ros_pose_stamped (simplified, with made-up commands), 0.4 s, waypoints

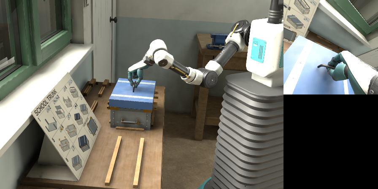R 616 -236 191, -2 -1 -100, 67 -74 -1, 0, tips 15 46 121, 23 52 124, 6 52 124, -10 38 59, -21 38 55. Base. Camera 1259 1123 765, -41 -83 -38, -90 43 4
pose: {position: {x: 0.6158, y: -0.2365, z: 0.1910}, orientation: {x: 0.934, y: 0.358, z: -0.012, w: 0.002}}
gripper: {position: 0.0000}
thumb: {thumb_x: 0.0152, thumb_y: 0.0460, thumb_z: 0.1214}
index: {index_x: 0.0233, index_y: 0.0521, index_z: 0.1244}
middle: {middle_x: 0.0062, middle_y: 0.0520, middle_z: 0.1244}
ring: {ring_x: -0.0096, ring_y: 0.0375, ring_z: 0.0591}
little: {little_x: -0.0210, little_y: 0.0376, little_z: 0.0547}
base: {forward: 0.0000, left: 0.0000, turn_left: 0.000}

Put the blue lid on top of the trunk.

pose: {position: {x: 0.6158, y: -0.2367, z: 0.1827}, orientation: {x: 0.934, y: 0.358, z: -0.011, w: 0.002}}
thumb: {thumb_x: 0.0187, thumb_y: 0.0624, thumb_z: 0.1132}
index: {index_x: 0.0210, index_y: 0.0424, index_z: 0.1201}
middle: {middle_x: 0.0057, middle_y: 0.0472, middle_z: 0.1221}
ring: {ring_x: -0.0098, ring_y: 0.0375, ring_z: 0.0588}
little: {little_x: -0.0199, little_y: 0.0378, little_z: 0.0541}
base: {forward: -0.0001, left: -0.0002, turn_left: 0.000}
